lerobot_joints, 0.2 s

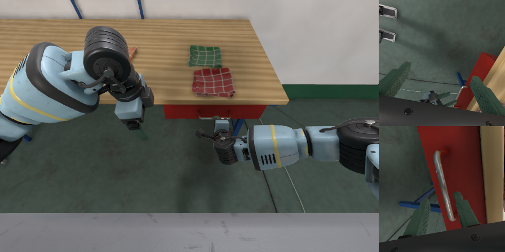R joints 96 26 -113 96 -4 -69 22, 598 -118 721, 87 1 -50, 50 -1 87, 40. L joints 96 32 -61 115 -106 107 167, 467 125 919, 10 -7 -99, 99 5 10, 100. Torso joints 384. Base. Head 0 55. Camera 195 0 1276, 57 0 -82, 0 -100 0
{"right_j1.pos": 95.8, "right_j2.pos": 26.4, "right_j3.pos": -112.9, "right_j4.pos": 96.0, "right_j5.pos": -3.7, "right_j6.pos": -68.5, "right_j7.pos": 22.2, "right_grip.pos": 37, "left_j1.pos": 95.5, "left_j2.pos": 32.4, "left_j3.pos": -60.6, "left_j4.pos": 115.1, "left_j5.pos": -106.3, "left_j6.pos": 107.3, "left_j7.pos": 166.7, "left_grip.pos": 91, "t1.pos": 384.3, "forward.pos": 0.0, "left.pos": 0.0, "turn_left.pos": 0.0, "pan.pos": 0.0, "tilt.pos": 55.0}

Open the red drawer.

{"right_j1.pos": 95.6, "right_j2.pos": 25.9, "right_j3.pos": -112.6, "right_j4.pos": 94.3, "right_j5.pos": -3.6, "right_j6.pos": -67.3, "right_j7.pos": 22.1, "right_grip.pos": 37, "left_j1.pos": 95.5, "left_j2.pos": 32.4, "left_j3.pos": -60.6, "left_j4.pos": 115.1, "left_j5.pos": -106.3, "left_j6.pos": 107.3, "left_j7.pos": 166.7, "left_grip.pos": 91, "t1.pos": 384.3, "forward.pos": 0.2, "left.pos": 0.0, "turn_left.pos": 0.0, "pan.pos": 0.0, "tilt.pos": 55.0}
